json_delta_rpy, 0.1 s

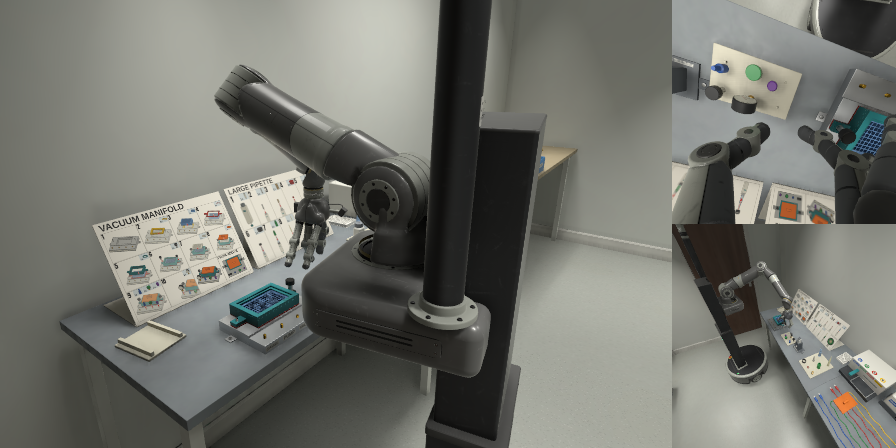R 456 -417 927, 0 1 -100, -6 100 1, 37, tips 0 -31 176, 30 125 157, 0 29 178, -30 118 163. Base. Camera -165 668 1467, 42 -84 -34, -89 -45 -1

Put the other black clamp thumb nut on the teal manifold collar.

{"arm": {"position": {"x": -4.2, "y": -25.5, "z": -3.4}, "rotation": {"roll": -0.1, "pitch": 0.0, "yaw": 7.7}, "grip": 0.25}}
